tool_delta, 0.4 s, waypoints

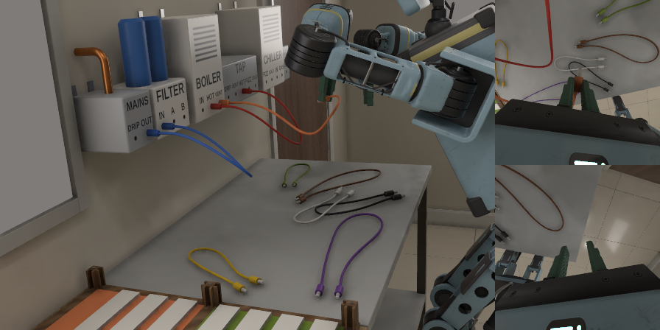R 388 383 2002, 0 100 -1, -5 1 100, 35. L 196 290 1626, -18 98 4, 80 12 59, 14. Base. Camera 613, -2 28 96, 100 7 0

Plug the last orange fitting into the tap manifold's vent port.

R500500500 L583430498502524455486 B500500500
